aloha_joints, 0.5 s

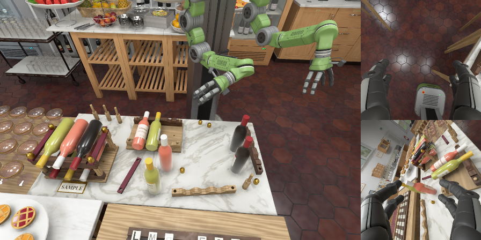R joints -14 -23 43 85 61 131 -2, 420 -350 281, 8 -93 -36, -57 25 -78, 77, tips 19 -47 147, 18 46 146, -18 47 146, -18 -47 146. L joints 6 -21 67 73 140 118 -128, 550 244 267, 40 4 -92, 13 -99 1, 126, tips 18 74 147, 18 -74 147, -18 -74 147, -18 74 147. Torso joints 840. Base. Camera 976 -662 809, -64 26 -73, 37 93 0
[0.097, -0.365, 1.173, 1.277, 2.447, 2.054, -2.230, 1.00, 0.018, 0.074, 0.147, 0.018, -0.074, 0.147, -0.018, -0.074, 0.147, -0.018, 0.074, 0.147, -0.249, -0.405, 0.758, 1.484, 1.057, 2.287, -0.032, 0.61, 0.019, -0.047, 0.147, 0.018, 0.046, 0.146, -0.018, 0.047, 0.146, -0.018, -0.047, 0.146, 0.840, 0.000, 0.000, 0.000]

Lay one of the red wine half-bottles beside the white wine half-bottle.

[0.097, -0.366, 1.174, 1.277, 2.448, 2.054, -2.231, 1.00, 0.018, 0.074, 0.147, 0.018, -0.074, 0.147, -0.018, -0.074, 0.147, -0.018, 0.074, 0.147, -0.488, -0.259, 0.773, 1.229, 0.903, 2.401, -0.328, 0.61, 0.019, -0.047, 0.147, 0.018, 0.047, 0.146, -0.018, 0.047, 0.146, -0.018, -0.047, 0.146, 0.840, 0.000, 0.000, 0.000]
